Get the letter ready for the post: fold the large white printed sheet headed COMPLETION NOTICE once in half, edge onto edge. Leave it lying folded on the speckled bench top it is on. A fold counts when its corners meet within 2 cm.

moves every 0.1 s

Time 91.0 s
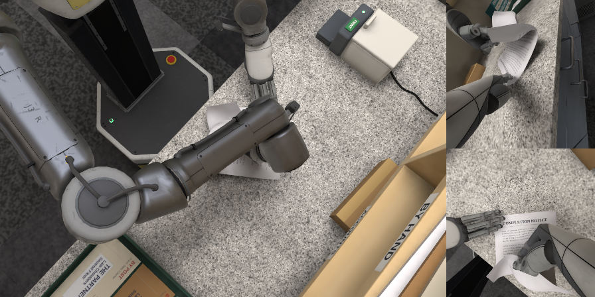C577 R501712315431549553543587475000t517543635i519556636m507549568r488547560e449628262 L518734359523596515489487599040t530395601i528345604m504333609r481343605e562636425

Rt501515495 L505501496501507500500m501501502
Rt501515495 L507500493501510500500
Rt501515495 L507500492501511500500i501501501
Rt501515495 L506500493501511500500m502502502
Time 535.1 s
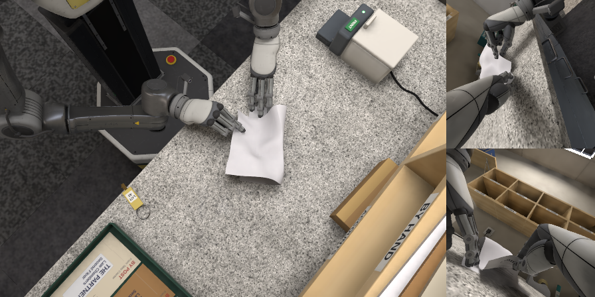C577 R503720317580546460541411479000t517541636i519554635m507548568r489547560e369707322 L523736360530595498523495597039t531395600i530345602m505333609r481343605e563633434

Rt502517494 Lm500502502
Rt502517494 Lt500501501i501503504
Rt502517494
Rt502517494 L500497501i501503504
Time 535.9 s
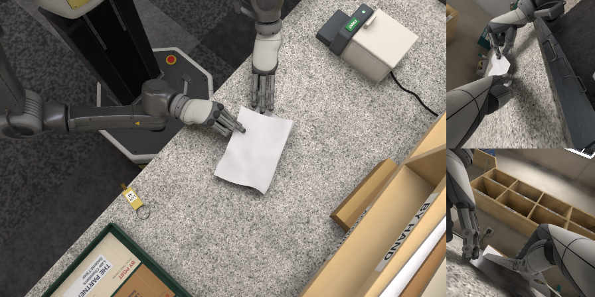C577 R503720317580546460541411479000t517542636i519555635m507548568r489547560e369707322 L524733362531595499523494597038t530396602i530349608m505335611r481343605e563630436

Rt502517494 L508495519t500499499i499497497e500489518
Rt502517494 L511495520500502500500i499498498e499487521
Rt502517494 L512494516499505501500e499485525
Rt502517494 L515491510498507502500e498484525
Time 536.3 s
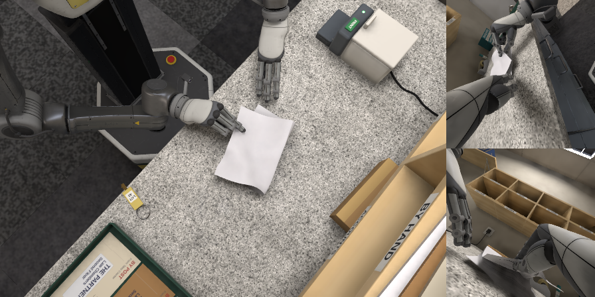C577 R503720317580546460541411479000t517542636i519554635m507548568r489547560e369706322 L528731370530595497526494596039t531395601i529345605m505334610r481343605e563625446

Rt502517494 L519489505497509503500e497483524
Rt502517494 L524486500497510503500e496483525
Rt502517495 L528485496497511503500e495487524
Rt502517495 L531483491497511503500
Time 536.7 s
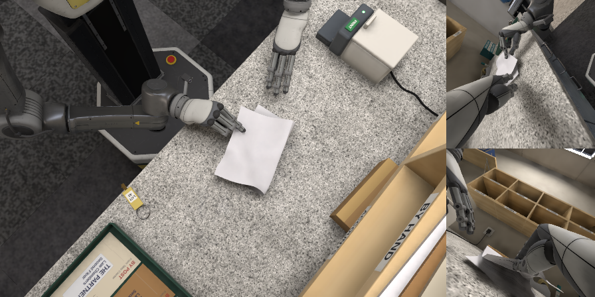C577 R503720317580546460541411479000t517541636i519554635m507548568r489547560e369707322 L538726370526596489540500592039t531395601i529345605m505334610r481343605e561618456

Rt502517494 L532483489498510503500
Rt502517494 L521488492498506502500
Rt502517494 L507494497499502501500
Rt502517494 L499498499
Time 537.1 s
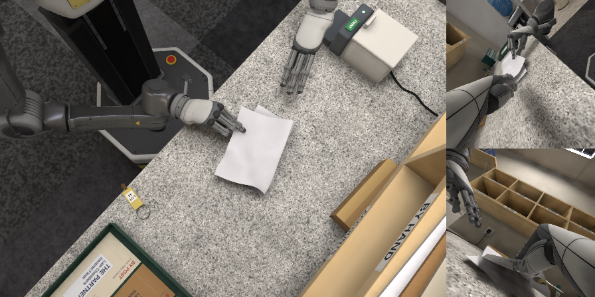C577 R503720317580546460541411479000t517542636i519554635m507548568r489547560e369707322 L547721367521596484549504587039t531395601i529345605m505334610r481344605e560618461

Rt502517494 L498499499500500500500
Rt502517495
Rt502517495
R503499498t502517495
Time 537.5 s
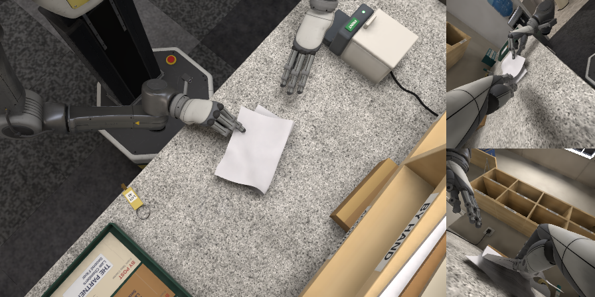C577 R503720317579546460541411479000t517542636i519555635m507548568r489547560e369707322 L547721367521596484549504587039t531395601i529345605m505334610r481343605e560618461

R506498497501500501500t502517494
R508497496501500502500t502517494
R508497497501500503500t502517494
R508497496501500503500t502517494e507503508
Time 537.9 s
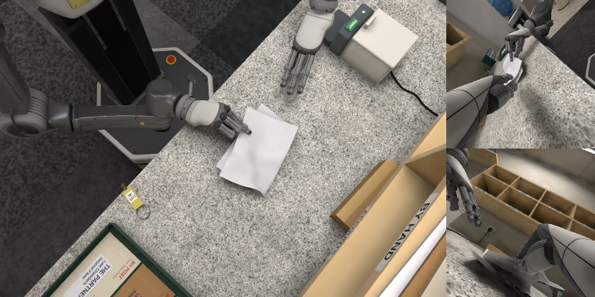C577 R507719316578549461544413478000t517542636i519555635m507548568r489547560e371707323 L547721367521596484549504587039t531395601i529345605m505334610r481344605e560618461

R508497496501500503500t502517494e507503508
R508497496502500502500t502517494e508503507
R508497496502500502500t502517495
R508497496501500502500t502517495
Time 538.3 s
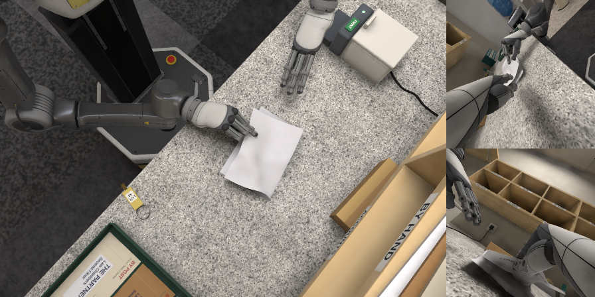C577 R511719314576553462547415476000t517542636i519555635m507548568r489547560e374708326 L547721367521596484549504587039t531395601i529345605m505334610r481343605e560618461

R507497497501500502500t502517494
R504498498t502517494
R501499499500500501500t502517494
R499499500t502517494
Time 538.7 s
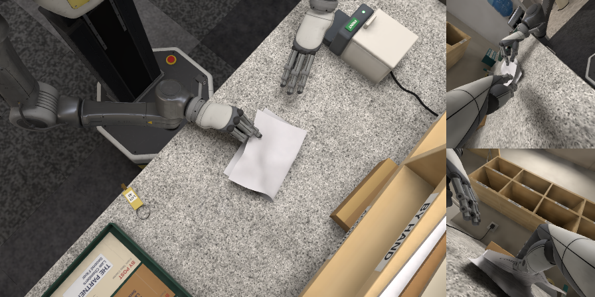C577 R513718313575554462549416476000t517542635i519555635m507548568r489547560e376709328 L547721367521596484549504587039t531395601i529345605m505334610r481343605e560618461

Rt502517494
Rt502517495
Rt502517495
Rt502517494
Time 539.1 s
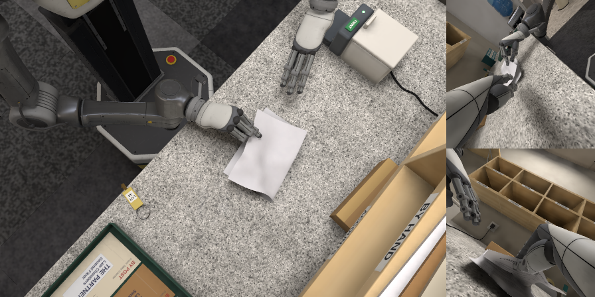C577 R513718313575554462549416475000t517542636i519555636m507548568r489547560e376709328 L547721367521596484549504587039t531395601i529345605m505334610r481343605e560618461

Rt502517494
Rt502517494
Rt502517494
Rt502517494
Rt502517494
Rt502517495
Rt502517495
R498500500t502517494
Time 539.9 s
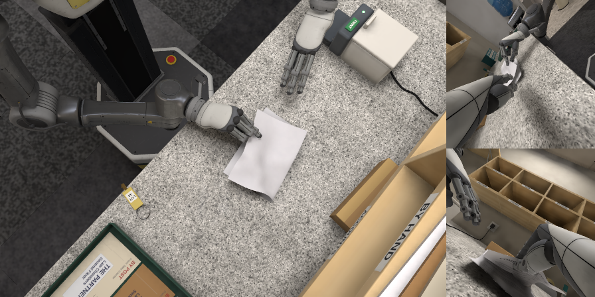C577 R513718313575554462549416476000t517542636i519555636m507548568r489547560e376709328 L547721367521596484549504587039t531395601i529345605m505334610r481344605e560618461

R494501501t502517494
R491503503501500501500t502517494
R490503504t502517494
R490503504501500501500t502517494
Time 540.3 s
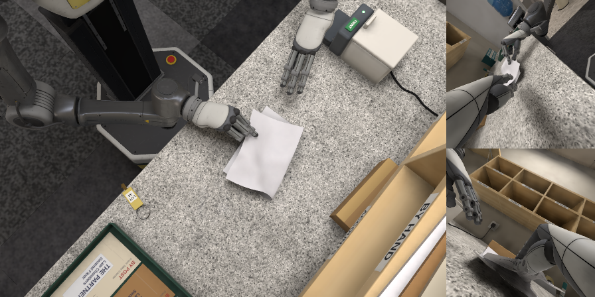C577 R510719314574555463549417475000t517542635i519555635m507548568r489547560e374709329 L547721367521596484549504587039t531395601i529345605m505334610r481344605e560618461

R489503504501500502500t502517494
R490503503t502517495
R494501502t502517495
Rt502517495
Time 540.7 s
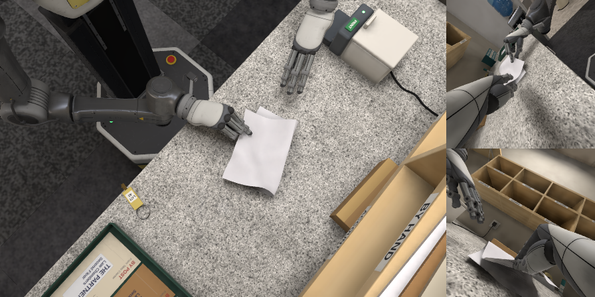C577 R507721316573557463551418474000t517542636i519555636m507548568r489547560e371708330 L547721367521596484549504587039t531395601i529345605m505334610r481343605e560618461

Rt502517494 L499499500
Rt502516494
Rt502516494
Rt502517494
Rt502517495
Rt501510496i500493497m500500502r500499502
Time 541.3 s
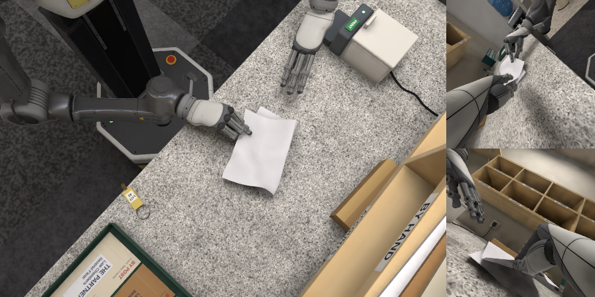C577 R507721316573557463551418474000t517542635i519555635m507548568r489547560e371708330 L547721367521596484549504587039t531395601i529345605m505334610r481343605e560618461

Rt499496498i498508500m500499506r500497507
Rt497486499i497521501m499499511r500499508
Rt497484500i498520500r500499506
Rt498488500m500500506r500499505
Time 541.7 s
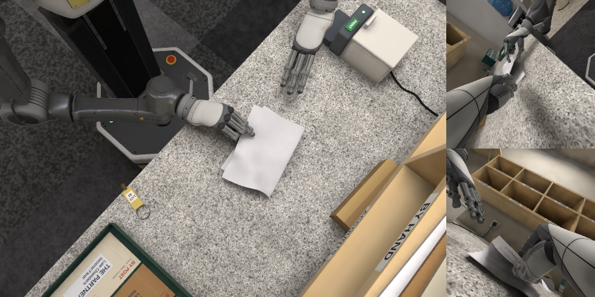C577 R507721316573557463551418474008t516533634i517569636m507547577r489545567e371708330 L547721367521596484549504587039t531395601i529345605m505334610r481343605e560618461

Ri500504499m500500502
Rt500499500
hold
hold
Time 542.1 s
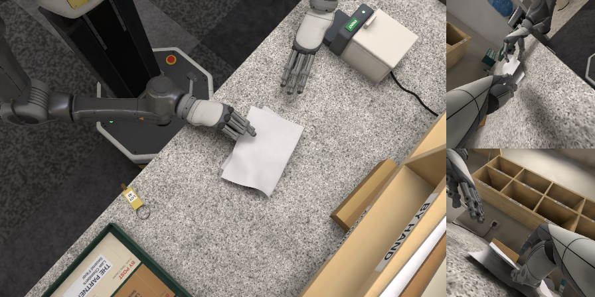C577 R507721316573557463551418474020t514525634i516576635m507547580r489544571e371708330 L547721367521596484549504587039t531395601i529345605m505334610r481343605e560618461

hold
hold
hold
hold
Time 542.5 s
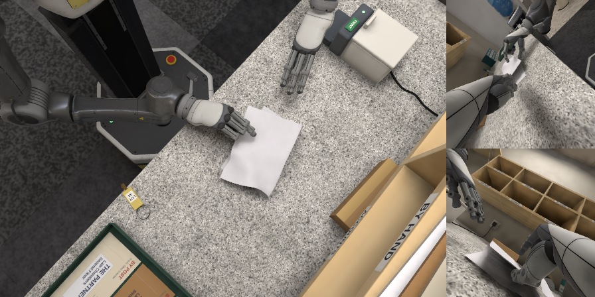C577 R507721316573557463551418474020t514525634i516576635m507547580r489544571e371708330 L547721367521596484549504587039t531395601i529345605m505334610r481343605e560618461

R498500500
R492499503
R484498507
R480497509
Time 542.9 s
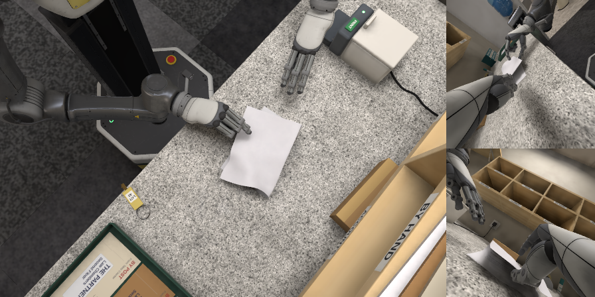C577 R503720318573557463551418474020t514525634i516576635m507547580r489544571e368708331 L547721367521596484549504587039t531395601i529345605m505334610r481344605e560618461

R481496509
R481497509
R481498509
R481498509
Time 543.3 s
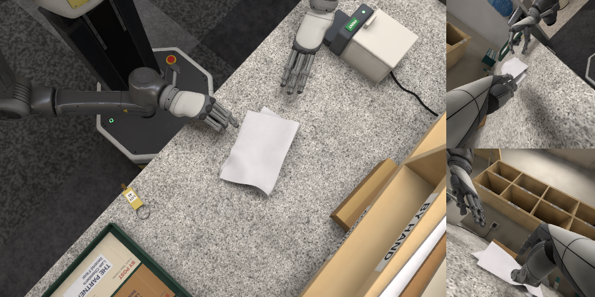C577 R495719322573557463551418474020t514525634i516576635m507547580r489544571e360706333 L547721367521596484549504587039t531395601i529345605m505334610r481343605e560618461

R482497509
R488498506
R495499502
hold
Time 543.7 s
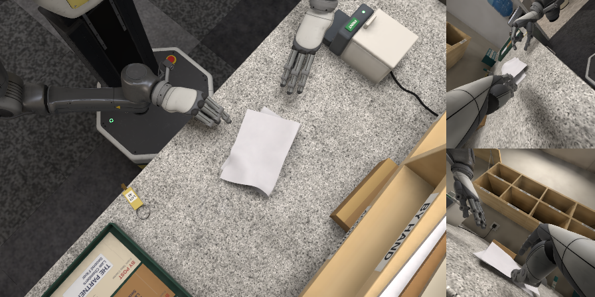C577 R491719324573557463551418474020t514525634i516576635m507547580r489544571e356705333 L547721367521596484549504587039t531395601i529345605m505334610r481344605e560618461

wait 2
R498499500
hold
R498500500
Re500500504
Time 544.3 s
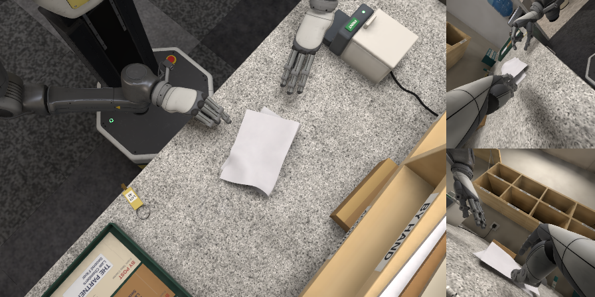C577 R491719323573557463551418474020t514525634i516576635m507547580r489544571e356705333 L547721367521596484549504587039t531395601i529345605m505334610r481343605e560618461

hold
hold
L506494480502502497500
L514489460503504495500
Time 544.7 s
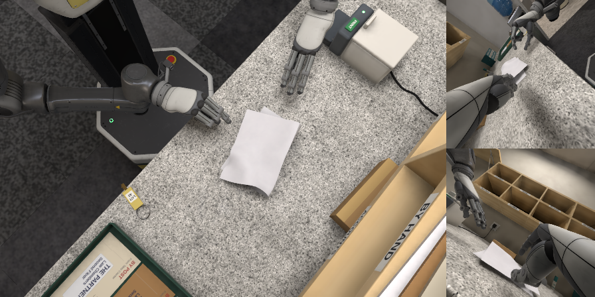C577 R491719324573557463551418474020t514525634i516576635m507547580r489544571e356705334 L548721364522596485550503587039t531395601i529345605m505334610r481344605e561617457

L518487451504504494500
L516490455504504494500
R498499500 L513492462504504494500
L510494469504504494500
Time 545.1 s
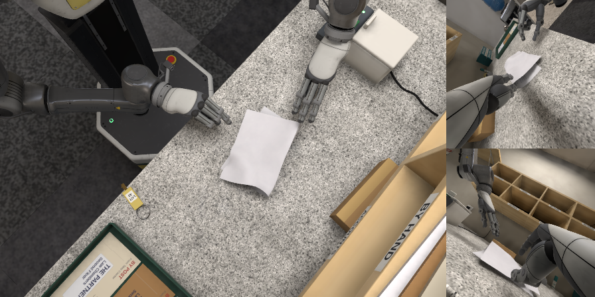C577 R491719323573557463551418474020t514525634i516576635m507547580r489544571e356705334 L556717346529595489555493583039t531395601i529345605m505334610r481344605e565607433

L507496475503505493500
L505497481503505494500
L502500489503503495500
L499502496502502497500
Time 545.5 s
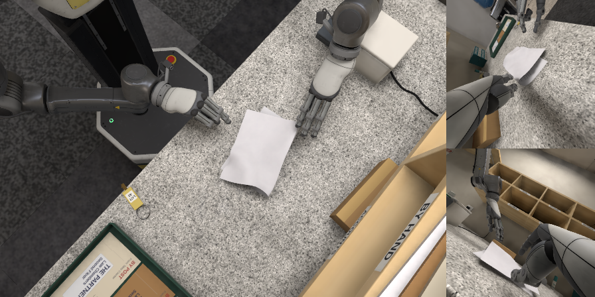C577 R491719323573557463551418474020t514525634i516576635m507547580r489544571e356705334 L559716338536593491559485579039t531395601i529345605m505334610r481343605e565602419

L497508500
L497513502
L497517503
L496517502
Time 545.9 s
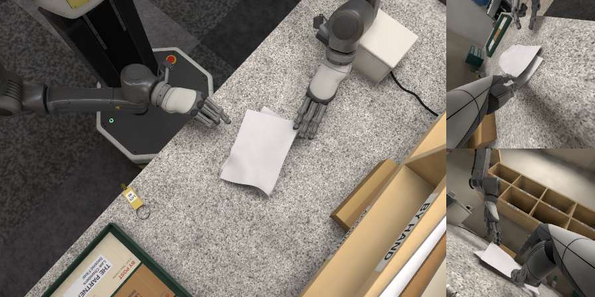C577 R491719323573557463551418474020t514525634i516576635m507547580r489544571e356705334 L558721338537593492560483579039t531395601i529345605m505334610r481343605e565606417

L496516502
L497513502
L497511502
L497509501
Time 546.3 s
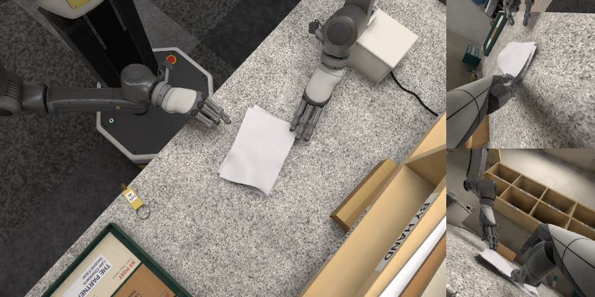C577 R491719323573557463551418474020t514525634i516576635m507547580r489544571e356705334 L557728338537593492560483579039t531395601i529345605m505334610r481343605e565612417

L498508501
L498507501
L498507501
L499505500
